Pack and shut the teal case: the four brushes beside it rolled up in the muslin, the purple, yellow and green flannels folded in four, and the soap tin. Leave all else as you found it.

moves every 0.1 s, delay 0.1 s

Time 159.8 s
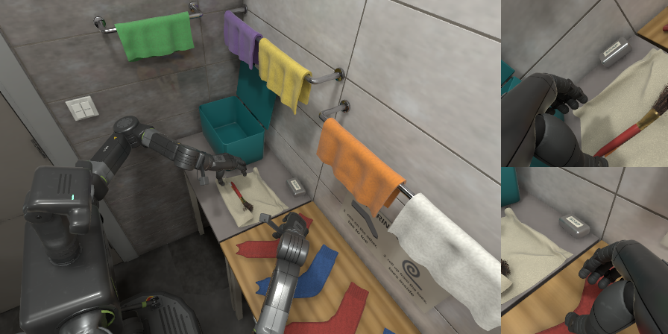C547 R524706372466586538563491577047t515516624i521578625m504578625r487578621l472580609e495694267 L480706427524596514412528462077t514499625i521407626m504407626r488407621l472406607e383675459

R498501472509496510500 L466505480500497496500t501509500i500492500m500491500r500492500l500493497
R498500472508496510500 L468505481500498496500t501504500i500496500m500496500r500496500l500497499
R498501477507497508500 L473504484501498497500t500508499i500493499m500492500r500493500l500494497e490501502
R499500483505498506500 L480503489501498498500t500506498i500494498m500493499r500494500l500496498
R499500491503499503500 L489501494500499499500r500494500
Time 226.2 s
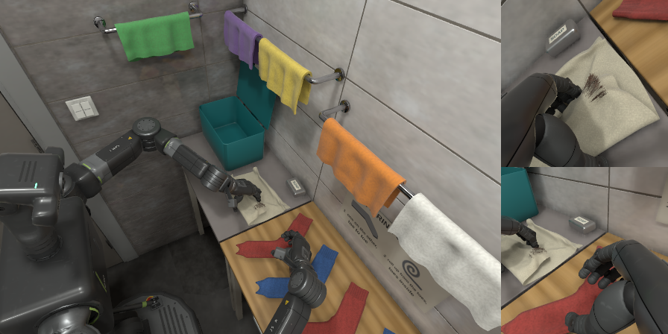C547 R522706360451573547560490579047t515516624i521578625m504578625r487578621l472580609e486693257 L495724411501600501410501456074t515497625i521406625m504409625r488409621l472407608e408666446

L496499499i500506500
L497499499t500497500i500502500r500505500l500505501
L497499499t500492500i500504501m500503500r500506500l500505500
L498499499t500488500i500506501m500504500
Li500506500m500504499r500503500l500502500
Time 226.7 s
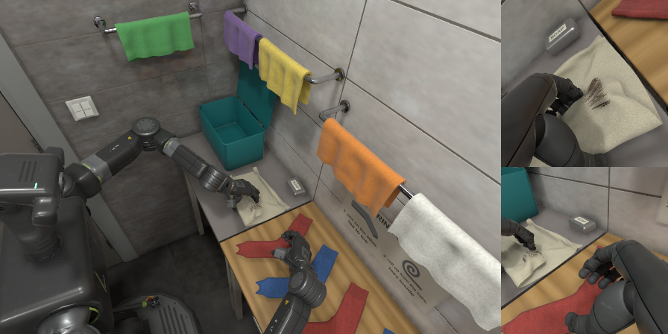C547 R522706360451573547560490579047t515516624i521578625m504578625r487578621l472580609e486693257 L494724411501600501410501456062t515490625i521413626m504414625r488416621l473414609e407666446

Li500505500m500504500r500504500l500503500
Lt500496499r500504500l500504500
Lt500497499i500503499r500504500
Lt500498500i500502500r500501500l500502500
Lt500498500i500502500m500502500l500502500
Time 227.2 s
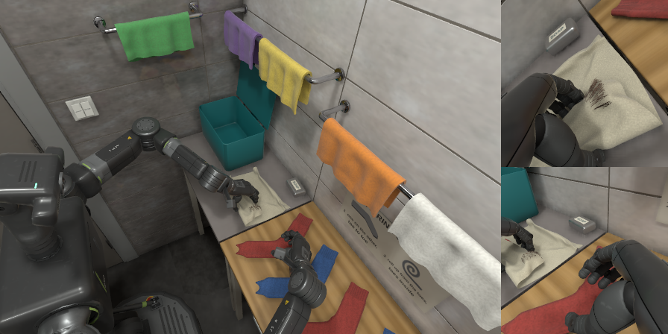C547 R523707360451573547560490579047t515516624i521578625m504578625r487578621l472580609e486693257 L494724411501600501410501456058t515489624i521416625m504417625r488420622l473419609e407666446

Lm500502500
Lt500498500
hold
Lt500499500
hold
